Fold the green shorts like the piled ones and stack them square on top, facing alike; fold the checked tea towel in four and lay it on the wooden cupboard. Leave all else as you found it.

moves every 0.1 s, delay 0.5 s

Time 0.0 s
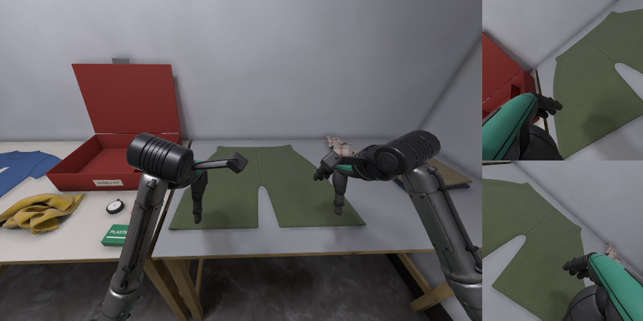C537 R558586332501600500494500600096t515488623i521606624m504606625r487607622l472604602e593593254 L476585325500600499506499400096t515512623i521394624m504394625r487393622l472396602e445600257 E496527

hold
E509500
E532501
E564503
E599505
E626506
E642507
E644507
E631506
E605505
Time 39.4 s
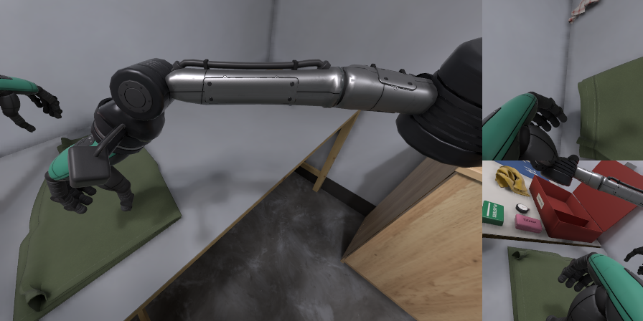C545 R449564294490599494401490501050t515514624i521579626m504579626r487580621l472582609e560520290 L369568354483598505477501403050t515486624i521421625m504420625r487420622l472418609e376536247 E500527

R538498535501516497500e523491491 L501499499500491497500
R538500535500517498500 L500500499500491498500
R538499535501518499500 L500500499500492498500
R538500535501518499500 L501501499500492498500
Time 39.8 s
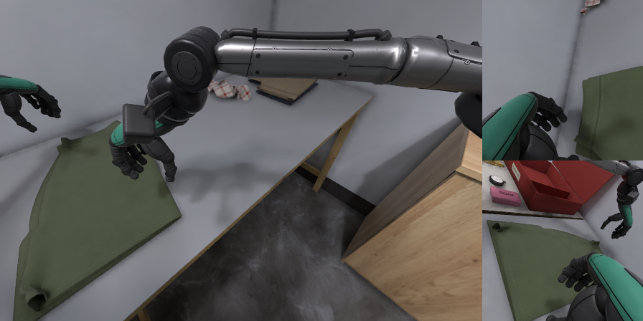C545 R463562307497600499402497519050t515514624i521579626m504579626r487580621l472582609e571515287 L369568354487599502489501401050t515486624i521421625m504420625r487420622l472418609e376536247 E500527

R538499535500518500500 L501500499501491497500
R538500535500518500500 L500500500501491497500
R539500535500518500500e514496492 L500499500500491498500
R539501535500517499500 L500500499500491498500
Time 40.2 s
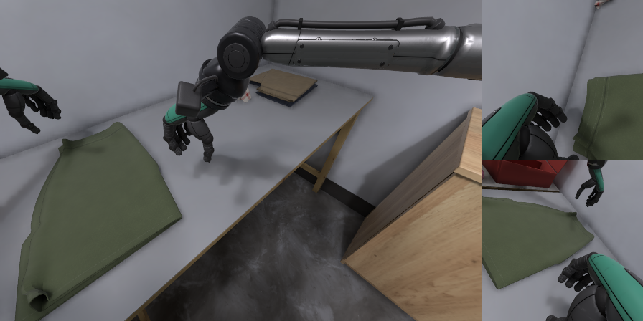C545 R478563322500600500410500543050t515514624i521579626m504579626r487580621l472582609e580513284 L369568354490600500501501400050t515486624i521421625m504420625r487420622l472418609e376536248 E500527

R539501535501518499500 L501500499500491498500
R538502534501518500500 L500500499500492497500
R538502534501518500500 L501500500500492497500
R536503532500516500500 L500500500500492498500
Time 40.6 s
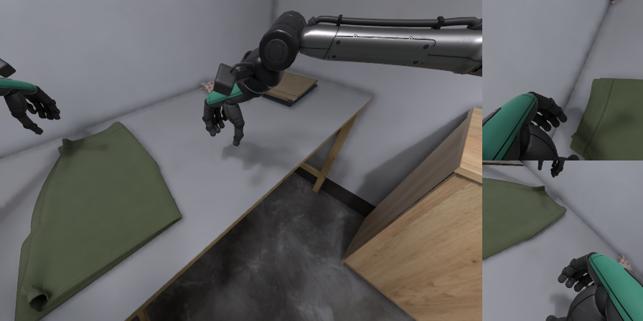C545 R496563338500600499426500567050t515514624i521579626m504579626r487580621l472582609e587513280 L370568354494600500516501401050t515486624i521421625m504420625r487420622l472418609e376536247 E500527

R532502529500515499500e502499498 L501500500500493498500
R526502523500512499500e500498499 L501500499501494498500
R519501517501509500500 L500500499501495499500
R511501509501505500500
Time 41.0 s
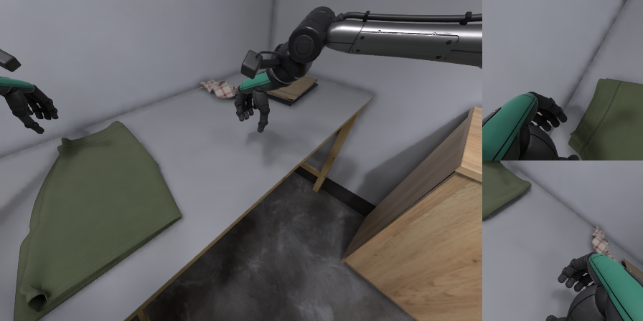C545 R510564350500600500442500582050t515514624i521579626m504579626r487580621l472582609e591513278 L370568354498600500526500403050t515486624i521421625m504420625r487420622l472418609e376536247 E500527

hold
L501500500
hold
hold
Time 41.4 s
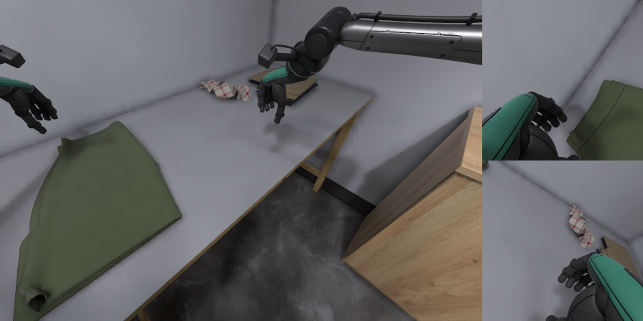C545 R521565360500600500457500591050t515514624i521579626m504579626r487580621l472582609e591513278 L370568354500600501535501406050t515486624i521421625m504420625r487420622l472418609e376536247 E500527

hold
hold
R499499499
hold
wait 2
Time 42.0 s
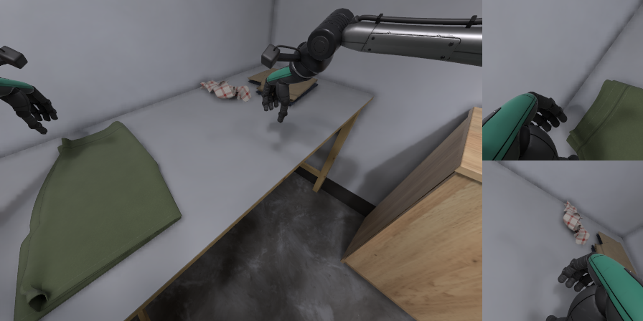C545 R522565361500600500459500591050t515514624i521579626m504579626r487580621l472582609e592513278 L370569354500600501535501406050t515486624i521421625m504420625r487420622l472418609e376537247 E500527

hold
L501499500 B500500501
L502499501 B501499502
L503499502500501500500 B501499504
L504500503 B501498505
L504500503500501500500 B502498506
L505499503500502500500 B503497507
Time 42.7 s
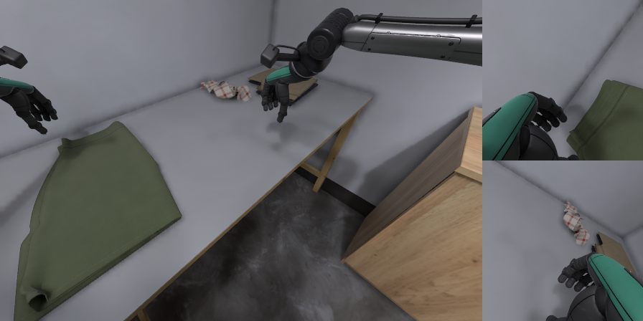C545 R522565361500600500459500591050t515514624i521579626m504579626r487580621l472582609e591513278 L371569354500600501535501406050t515486624i521421625m504420625r487420622l472418609e376537247 E500527

L507499505 B503497508
L507500506500502500500 B503496510
L508499506500502500500 B503496511
L509500506500502500500 B504496512
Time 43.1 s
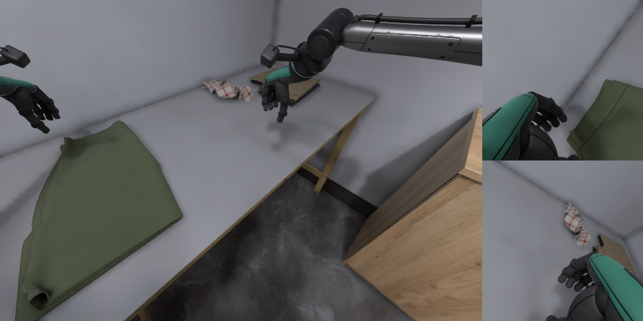C545 R522565361500600500459500591050t515514624i521579626m504579626r487580621l472582609e592513278 L372569355500600501534501406050t515486624i521421625m504420625r487420622l472418609e377537248 E500527

L511500506500503500500 B504496512
L510500507500503500500 B505495514
L512500508500503500500 B505494515
L512499508500503500500 B505494516
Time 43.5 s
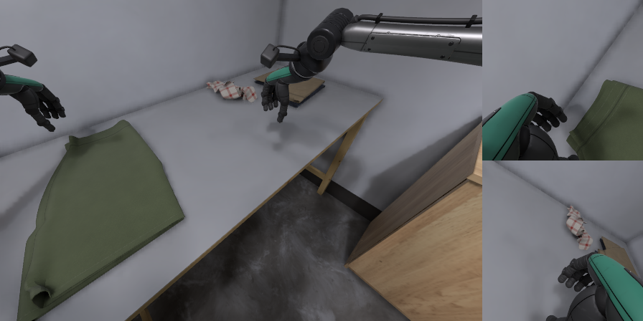C545 R522565361500600500459500591050t515514624i521579626m504579626r487580621l472582609e592513278 L375568357500600500531500405050t515486624i521421625m504420625r487420622l472418609e378537250 E500527

L514499508500503500500 B505494517
L514499508500504500500 B506493518
L515499509500504500500 B507493519
L516499510500504500500 B507493520
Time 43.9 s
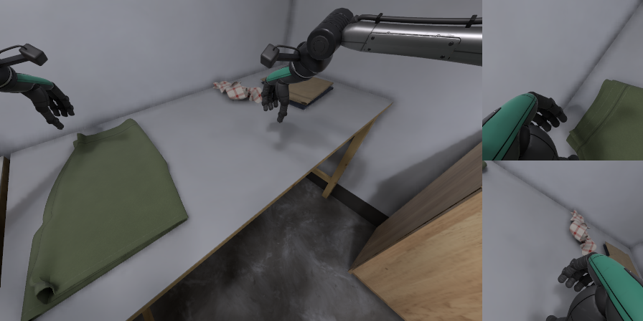C545 R522565361500600500459500591050t515514624i521579626m504579626r487580621l472582609e592513278 L379569360500600500527500404050t515486624i521421625m504420625r487420622l472418609e379538253 E500527

L516499509501504500500 B507493521
L517500509501504500500e505498508 B507492522
L518499509500504500500 B507492522
L519499509500505500500 B507492522
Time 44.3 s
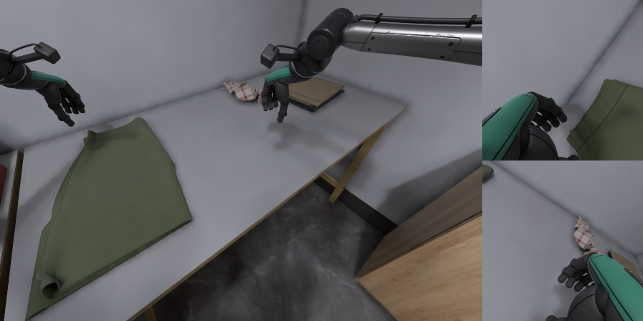C545 R522565361500600500459500591050t515514624i521579626m504579626r487580621l472582609e592513278 L385569364500600500522500402050t515486624i521421625m504420625r487420622l472418609e381538257 E500527

L520500509500505500500 B507491523
L520500509500505500500 B508491524
L521499509500505500500 B508491525
L522499509500505500500 B509491525
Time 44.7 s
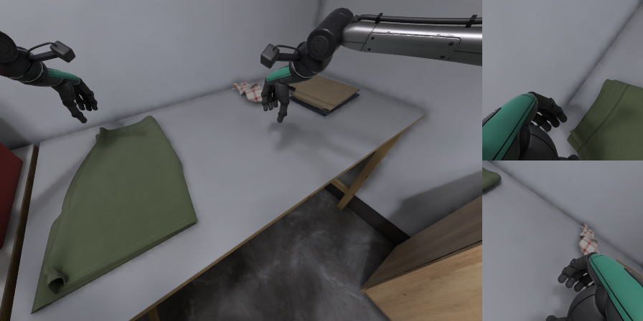C545 R522565361500600500459500591050t515514624i521579626m504579626r487580621l472582609e592513278 L392568368500600500517500401050t515486624i521421625m504420625r487420622l472418609e384538261 E500527

L521500508500505500500 B508491525
L522499508500505500500 B509491525
L523500508500505500500 B508490526
L523499507501505500500 B509490527
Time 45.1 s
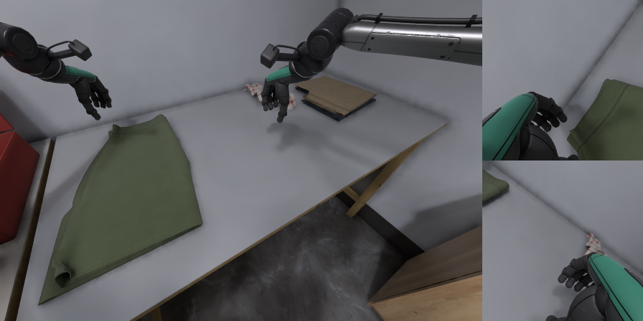C545 R522565361500600500459500591050t515514624i521579626m504579626r487580621l472582609e591513278 L400568371500600500509500400050t515486624i521421625m504420625r487420622l472418609e387538266 E500527

L523500507501505500500 B509491527
L523499506500505500500 B509491526
L523500507500505500500 B508490526
L524499506500505500500e509496508 B509490527
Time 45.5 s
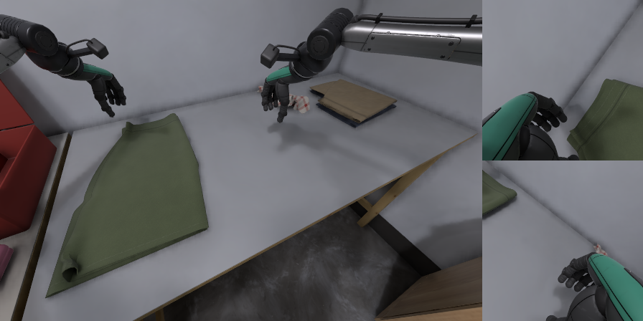C545 R522565361500600500459500591050t515514624i521579626m504579626r487580621l472582609e592513278 L410568375500600500502500400050t515486624i521421625m504420625r487420622l472418609e392538270 E500527

R501499499 L525498505500505500500 B509490527
L523500505500505500500 B509490526
L523501504500506500500 B509491526
L523499503500505500500 B509491526
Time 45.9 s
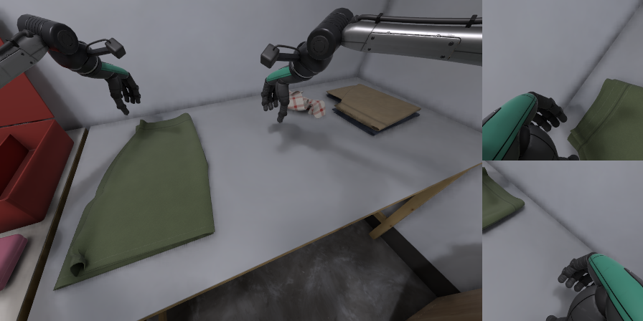C545 R522565361500600500459500591050t515514624i521579626m504579626r487580621l472582609e592513278 L419569377500600500495500400050t515486624i521421625m504420625r487420622l472418609e396539273 E500527

L524499503500505500500 B508491526
L523499503500505500500 B508490525
L523498503501505500500 B508491525
L523499502500505500500 B508491525
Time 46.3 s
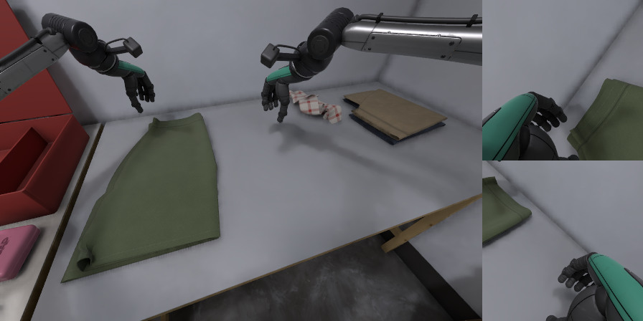C545 R522565361500600500459500591050t515514624i521579626m504579626r487580621l472582609e591513278 L429569379500600500487500401050t515486624i521421625m504420625r487420622l472418609e399538277 E500527

L522500502500505500500 B508491524
L521500501500505500500 B508491523
L521500501500504500500 B508492523
L520499500500504500500 B507492522
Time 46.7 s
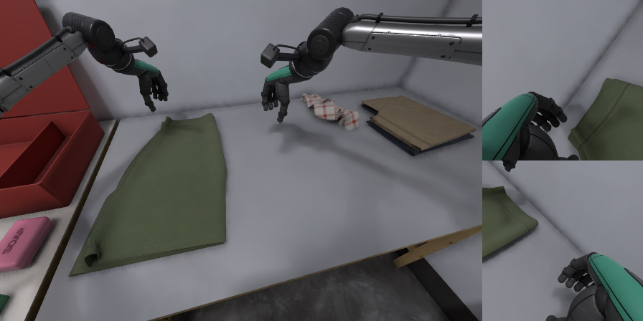C545 R522565361500600500459500591050t515514624i521579626m504579626r487580621l472582609e592513277 L440568381500600500480500402050t515486624i521421625m504420625r487420622l472418609e404538281 E500527

L519499500500504500500 B507492521
L519499499500504500500 B507492521
L518499499501504500500 B507493520
L518500500500504500500 B506493519
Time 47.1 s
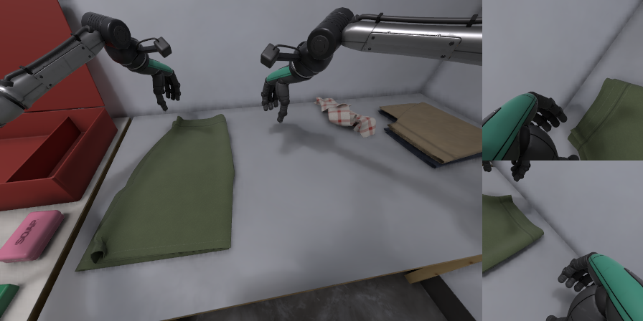C545 R522565361500600500459500591050t515514624i521579626m504579626r487580621l472582609e592513277 L449569381500600500473500404050t515486624i521421625m504420625r487420622l472418609e408538283 E500527

L517500499500504499500e506497503 B506494518
L516499499500503499500 B506494518
L514499498500503500500 B505494516
L513500499500503500500 B505494515
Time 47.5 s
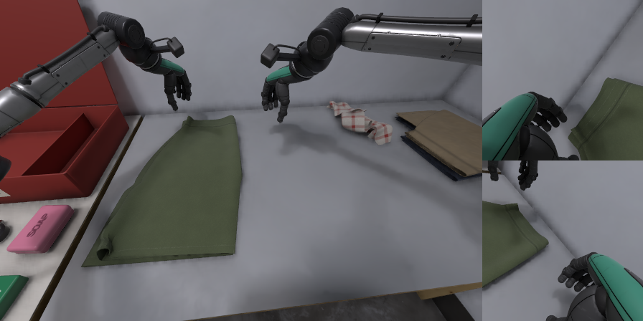C545 R522565361500600500459500591050t515514624i521579626m504579626r487580621l472582609e591513278 L455568381500600500468500405050t515486624i521421625m504420625r487420622l472418609e411538284 E500527

L513499498500503500500 B505495514
L512499499500503500500 B504495513
L511500499 B504495512
L510499498501502500500 B504496511
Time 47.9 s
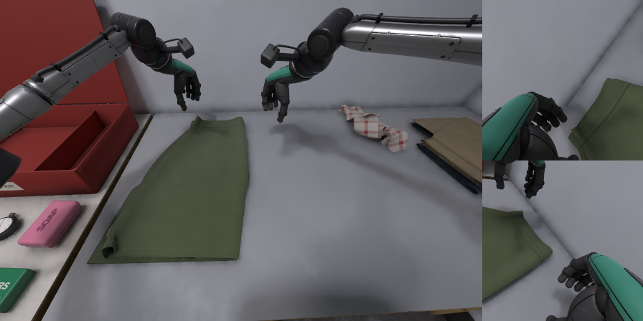C545 R522565361500600500459500591050t515514624i521579626m504579626r487580621l472582609e592513278 L462569381500600500464500407050t515486624i521421625m504420625r487420622l472418609e414538286 E500527

L510499498501502500500 B503497510
L507501499500502500500 B502497509
L506499499 B502497507
L505499499500501500500 B502498506
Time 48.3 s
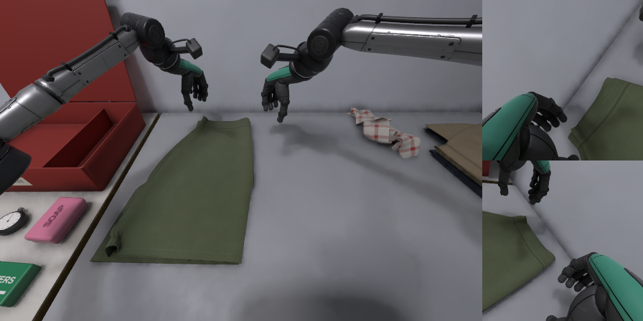C545 R522565361500600500459500591050t515514624i521579626m504579626r487580621l472582609e592513278 L467569381500600500460500408050t515486624i521421625m504420625r487420622l472418609e417538287 E500527

L505500499500501500500 B502498505
L503500499 B502498504
hold
B500500501
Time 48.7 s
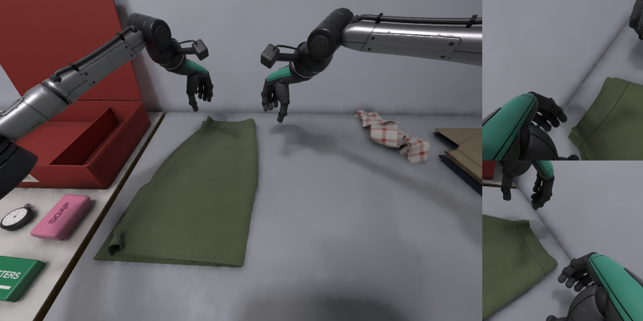C545 R522565361500600500459500591050t515514624i521579626m504579626r487580621l472582609e592513278 L470568380500600500458500409050t515486624i521421625m504420625r487420622l472418609e418538287 E500527

L501499499
hold
hold
R497501507 L502500502
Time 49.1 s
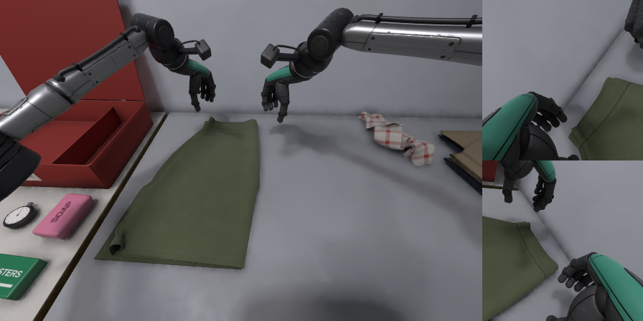C545 R522565361500600500459500591050t515514624i521579626m504579626r487580621l472582609e591513278 L472569380500600500457500410050t515486624i521421625m504420625r487420622l472418609e419538287 E500527

R493502515499499499500 L504501505499501501500
R488505522498498499500 L505503507498502501500
R486507526498498499500 L506506509498503501500
R486511529498497499500 L507509509498503501500
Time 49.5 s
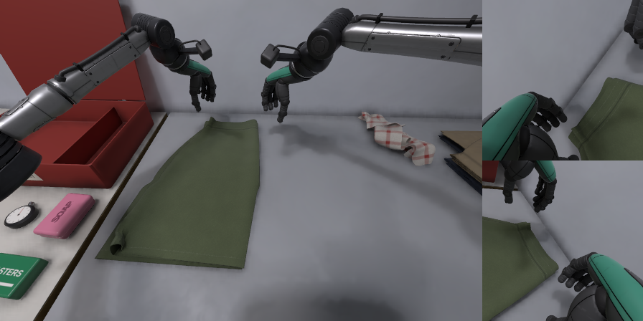C545 R522565361500600500459500591050t515514624i521579626m504579626r487580621l472582609e592513278 L472569380500600500457500410050t515486624i521421625m504420625r487420622l472418609e419538288 E500527

R486514529498497498500 L507511509498503501500
R486517527499497498500 L506514509498503502500
R487519524499498498500 L505516508498504502500
R490521520499498499500 L505518507498503502500
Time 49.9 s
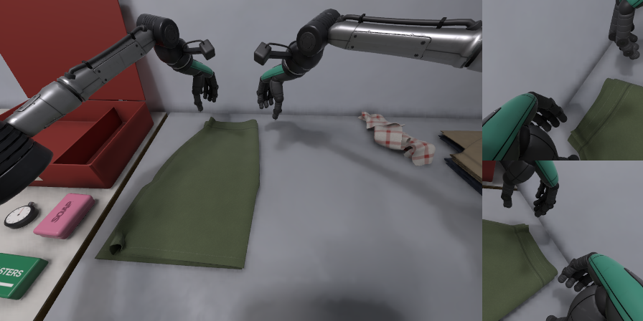C545 R518567369501600497457503590050t515514624i521579626m504579626r487580621l472582609e583516283 L474570382499600498455498411050t515486624i521421625m504420625r487420622l472418609e424537289 E500527

R491523516499498499500 L504519506498502501500
R493524513 L503520504
R494524509 L502521503500501500500
R496521506 L501520502
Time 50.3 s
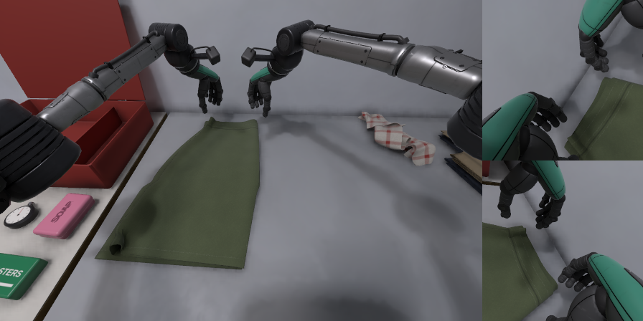C545 R512574380503600494453507588050t515514624i521579626m504579626r487580621l472582609e566523290 L476576386497600494451494413050t515486624i521421625m504420625r487420622l472418609e434536291 E500527

R498517504 L501515502
R500510502 L500509500
L500503500
hold
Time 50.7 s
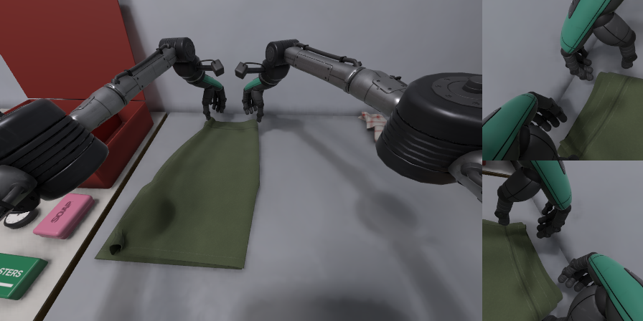C545 R509584385504600492452509587050t515514624i521579626m504579626r487580621l472582609e552531291 L478585388496600492449491414050t515486624i521421625m504420625r487420622l472418609e441538292 E500527

hold
hold
hold
hold
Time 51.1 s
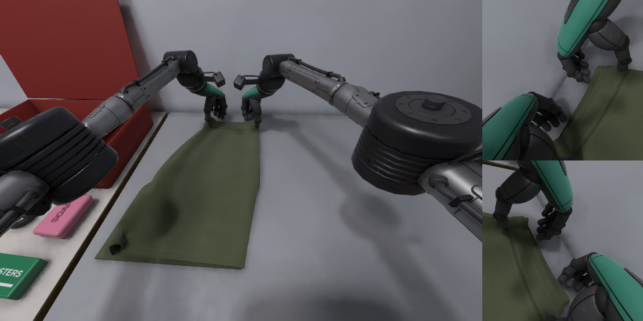C545 R509589386504600492452509587050t515514624i521579626m504579626r487580621l472582609e548534291 L478589388496600493449491415050t515486624i521421625m504420625r487420622l472418609e442539292 E500527

R500499500
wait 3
R500501500 L500500500
R500502500 L500502499
R500503499 L500503499
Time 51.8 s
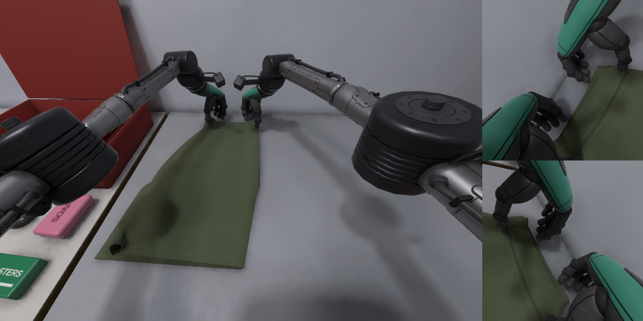C545 R509589387504600493452508587050t515514624i521579626m504579626r487580621l472582609e548534291 L478589388496600493449491415050t515486624i521421625m504420625r487420622l472418609e442539292 E500527

R500503499 L499504499
R500503500 L500503500
R500504500 L500503500
R500504499 L500503499
R501504499 L499504499
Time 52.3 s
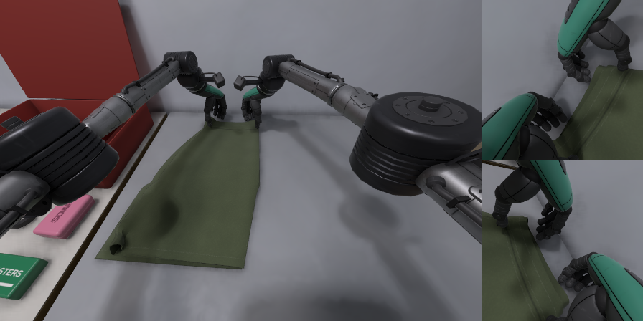C545 R508590386504600492452508587050t515514624i521579626m504579626r487580621l472582609e548535291 L478590388496600493449492415050t515486624i521421625m504420625r487420622l472418609e442540292 E500527

R501503499 L500504499
R500504499 L500504499
R500504499t501501500 L500504500
L500504500
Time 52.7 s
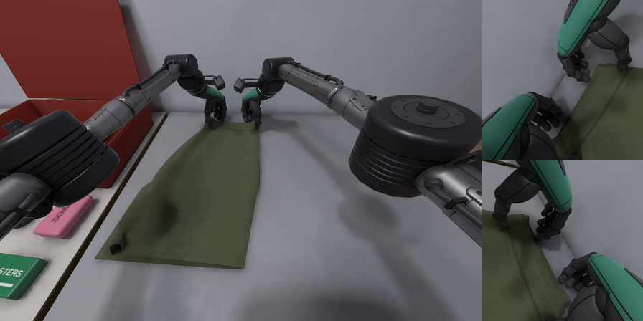C545 R509591386504600493452508587050t515514624i521579626m504579626r487580621l472582609e548535291 L478591388496600493449492415050t515486624i521421625m504420625r487420622l472418609e442541292 E500527

R500505500 L500505500
hold
hold
hold
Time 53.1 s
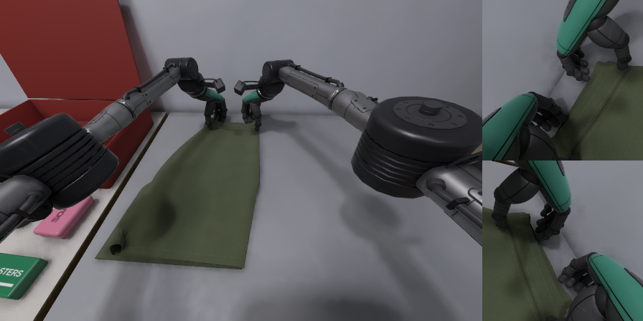C545 R509592387504600493452508587051t514514624i521579626m504579625r487580621l472582609e549536291 L477593388496600493449492415050t515486624i521421625m504420625r487420622l472418609e442542292 E500527

Rr500495500l500495500 Lt500499500m500501500r500504500l500504500
Rt501514498i500493499m500496499r500494500l500494500 L500505500t501486499i500506500m500503500r500506500l500506500
Rt502527494i500486498m500492498 Lt502474495i500513499m500507499
Rt503535490i500480496m500490498r500497500l500497500 Lt503467490i500518497m500509498r500503500l500503500
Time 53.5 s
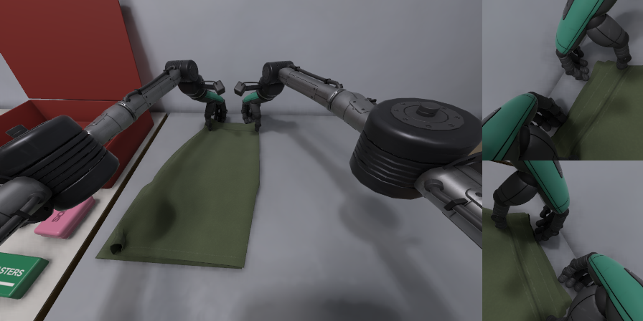C545 R509592387503600493452507587050t515514624i521579625m504579625r487580621l472582609e548536291 L478593388496600494449493415050t515486624i521421625m504420625r487420622l472418609e441542292 E500527

Rt503533488i500480495m500489498r500495500l500495500 Lt503469488i500520495m500512497r500505500l500505500
Rt502518494i499487497m500491499r500492500l500493500 Lt502484494i500513497m500509498r500507500l500507500
R501502499t500502501i499493500r500492500l500492500 Lt500500502i500506500m500505500r500508500l500507500
R501503499t499495503i500496500m500497500r500493500l500493500 L498503499t499507504i500503500m500502501r500506500l500506500
R502504500t499494504i500497500m500498501r500494500l501494500 Lt498508504i499502500m500502501r500505500l500505500
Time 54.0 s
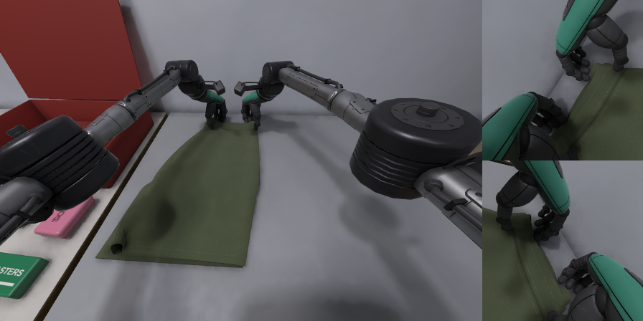C545 R508593387503600493452508587018t516537620i521567624m504572624r487574621l472576609e548536291 L478594388496600494449493415018t516463620i521432624m504427624r487426622l472424609e442542292 E500527

R502505500499500499500t499493503i500498500 L498505500t498508504i500501501r500504500l500504500
Rt499492503i500500501r500497500l500497500 Lt499508504i500500501m500500501
Rt499492503r500498500l500498500 Lt499507503r500502500l500502500
Rt499493502r500499500l500499500 Lt499506502i500499500l500501500
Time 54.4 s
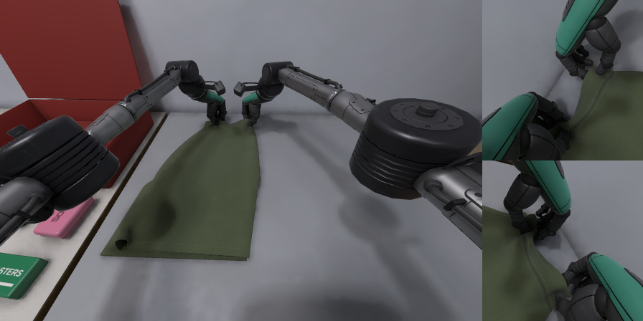C545 R508593386504600493452508587003t517546618i520562624m504565623r487566621l472568609e549536291 L478594388496600493449492415003t517454618i521437624m504434623r487434622l472432609e442542292 E500527

Rt499491503i500502501m500502501r500504500l500504500 Lt499509502i500497501m500499501r500497500l500497500
Rt499488503i500505501m500504501r500508500l500508500 Lt499512503i500495501m500497501r500494500l500493500
Rt499488503i500506501m500504501r500508500l500508500 Lt499512502i500495501r500493500l500493500
R501505501t499487502i500506500 Lt499513502i500494501
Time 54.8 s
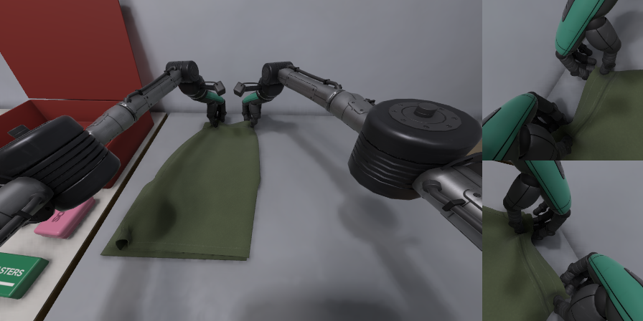C545 R508593387504600493452508587008t516540621i521562625m504564624r487560621l472562609e548536291 L478594388496600494449493415010t516461622i521438625m504435624r487438622l472436609e442542292 E500527

Rt500489501i500506500m500502500 Lt499513502i500495501
Rt500490501i500506501m500502500 L498505500t499513502i500494501
Rm500503500 Lt500511502
Rt500500501i500502501m500501500r500496500l500496500 Lt500500501i500502499m500502499r500506500l500505500
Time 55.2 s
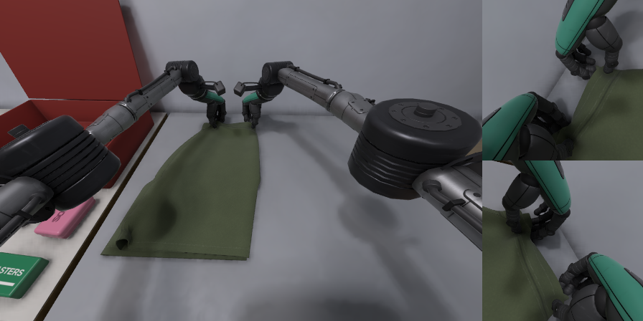C545 R508592387504600493452508587018t515533623i521564625m504566625r487567621l472569609e548536291 L478594388496600493449492415017t516466623i521435625m504432626r487433622l472431610e442542292 E500527

Rt501514497i500497499m500496499r500495500l500495500 Lt501486497i500509498m500504498r500507500l500506500
Rt503529491i500489497m500492498 Lt502476492i500515496m501507497
R500506500t505538484i499482494m501489497r500497500l500497500 Lt503472490i499515496m501507498
Rt504531484i499482494m501490497r500497500l500497500 Lt504470485i499516494m500509497r500502500l501502500
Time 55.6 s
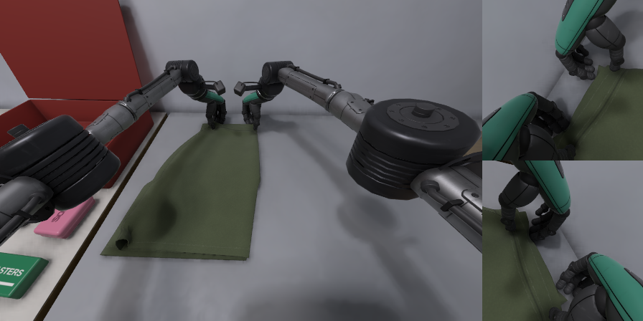C545 R509592387504600493452508587029t515523624i521567625m504568625r487569621l472571609e547536291 L478593388496600493449492415028t515474624i521430626m504432626r487431622l472430609e442542292 E500527

Rt503523487i499484494m500491497r500497500l500497500 Lt503475487i499516494m500508498l500503500
Rt503523487i500483494m500491497r500497500l500497500 Lt504475486i499517493m500509497r500503500l500503500
Rt503524486i500481493m500490497r500497500l500497500 L499505501t504476486i499519492m501509497r500503500l500503500
R502505500t504525486i500480493r500497500l500497500 Lt504475486i500521492m501510497r500504500l500503500
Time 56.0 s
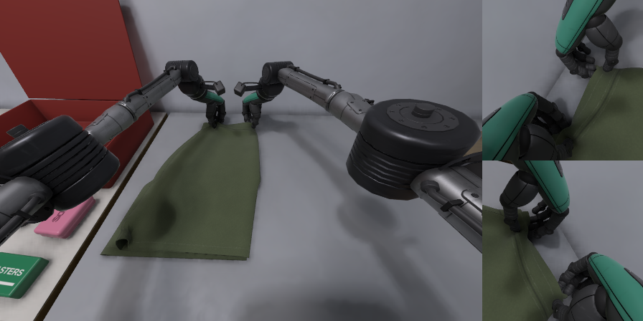C545 R508593387504600493452508587002t517544619i521560623m504562623r487564622l472565609e547536291 L478594388496600493449492415003t516458620i521441623m504438623r487438622l472435610e442542292 E500527

R501506500m501489496r500497500l500497500 L499505500t504476486i500520492
Rt503526485i498479492r500497500 Lt504475485i499522491l500502500
Rt503527484m501488495l500498500 L500506500t503474485i497522491m500510496r500502500l500502500
R501506500t503528484i499479491r500498500 L500506500
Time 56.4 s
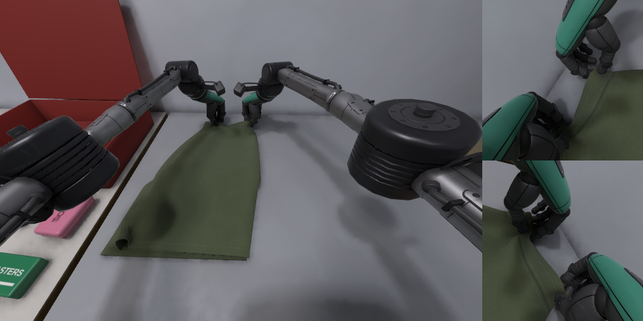C545 R508593387504600493452508587000t517546619i521561624m504560624r487560622l472561609e547536291 L478594388496600493449492415000t516454619i520440624m504441623r487441622l472439610e442542292 E500527

Ri502478491l500498500 Li492519492m500510496r500502500l500502500
Rm500488495 Lt503475485i493521492m500511496r500502500l500502500
R500506500t502529483m500487494r500499500 Li493521491
Ri490482492m500486494l501499500 Lt504473483i494522490m501511495r500502500l501502500
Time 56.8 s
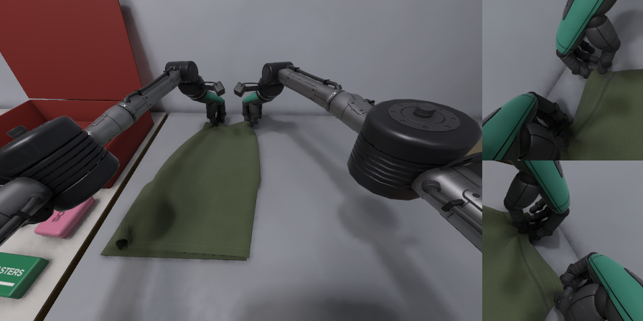C545 R508593387504600493452508587000t516545620i518560624m504559625r487556622l472558609e548536291 L478594388496600494449492414000t517451619i527443624m504442624r487444622l472442610e442542292 E500527

Rr500499500 Li495523489m502512495r500502499l501502500
Ri492480492r500499500l500499500
Rt506528483i497477490r500499500l500499500
Ri496477490r500499500l500499500
